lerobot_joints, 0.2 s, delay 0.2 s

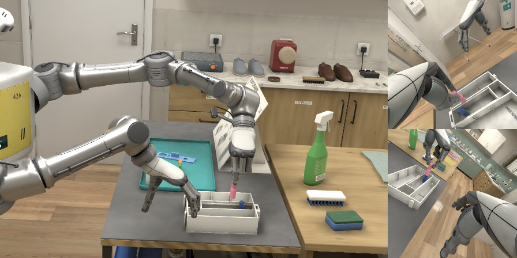R joints 74 43 -48 85 -118 75 -149, 711 -63 134, 2 1 -100, 93 37 2, 104, tips 9 -10 133, 25 112 135, 7 113 135, -11 113 131. L joints 93 47 -84 61 128 -56 -39, 805 165 147, 1 -5 -100, -43 90 -5, 0, tips 17 -38 133, 18 -61 135, 7 -49 68, -11 -47 60. Torso joints 645. Base. Camera 1211 -1119 760, -37 87 -33, 91 41 6
{"right_j1.pos": 73.5, "right_j2.pos": 42.8, "right_j3.pos": -48.5, "right_j4.pos": 85.0, "right_j5.pos": -118.2, "right_j6.pos": 74.8, "right_j7.pos": -149.3, "right_grip.pos": 100, "right_thumb_x.pos": 8.8, "right_thumb_y.pos": -10.0, "right_thumb_z.pos": 133.1, "right_index_x.pos": 24.9, "right_index_y.pos": 112.3, "right_index_z.pos": 134.9, "right_middle_x.pos": 6.5, "right_middle_y.pos": 112.7, "right_middle_z.pos": 135.3, "right_ring_x.pos": -11.4, "right_ring_y.pos": 113.1, "right_ring_z.pos": 131.3, "left_j1.pos": 93.5, "left_j2.pos": 47.0, "left_j3.pos": -84.2, "left_j4.pos": 61.5, "left_j5.pos": 128.1, "left_j6.pos": -56.2, "left_j7.pos": -39.5, "left_grip.pos": 0, "left_thumb_x.pos": 16.6, "left_thumb_y.pos": -38.4, "left_thumb_z.pos": 133.3, "left_index_x.pos": 17.7, "left_index_y.pos": -61.1, "left_index_z.pos": 135.0, "left_middle_x.pos": 6.6, "left_middle_y.pos": -49.0, "left_middle_z.pos": 68.0, "left_ring_x.pos": -10.9, "left_ring_y.pos": -46.8, "left_ring_z.pos": 60.2, "t1.pos": 644.5, "forward.pos": 0.0, "left.pos": 0.0, "turn_left.pos": 0.0}

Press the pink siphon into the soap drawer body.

{"right_j1.pos": 73.5, "right_j2.pos": 42.8, "right_j3.pos": -48.5, "right_j4.pos": 85.1, "right_j5.pos": -118.2, "right_j6.pos": 74.9, "right_j7.pos": -149.2, "right_grip.pos": 100, "right_thumb_x.pos": 8.8, "right_thumb_y.pos": -9.9, "right_thumb_z.pos": 133.1, "right_index_x.pos": 24.9, "right_index_y.pos": 112.2, "right_index_z.pos": 134.9, "right_middle_x.pos": 6.5, "right_middle_y.pos": 112.7, "right_middle_z.pos": 135.4, "right_ring_x.pos": -11.4, "right_ring_y.pos": 113.0, "right_ring_z.pos": 131.4, "left_j1.pos": 91.4, "left_j2.pos": 35.5, "left_j3.pos": -79.9, "left_j4.pos": 41.5, "left_j5.pos": 126.7, "left_j6.pos": -61.1, "left_j7.pos": -47.2, "left_grip.pos": 0, "left_thumb_x.pos": 21.5, "left_thumb_y.pos": -77.6, "left_thumb_z.pos": 111.6, "left_index_x.pos": 25.7, "left_index_y.pos": -21.5, "left_index_z.pos": 110.8, "left_middle_x.pos": 6.5, "left_middle_y.pos": -49.1, "left_middle_z.pos": 67.9, "left_ring_x.pos": -10.9, "left_ring_y.pos": -46.6, "left_ring_z.pos": 60.2, "t1.pos": 644.8, "forward.pos": 0.0, "left.pos": 0.0, "turn_left.pos": 0.0}
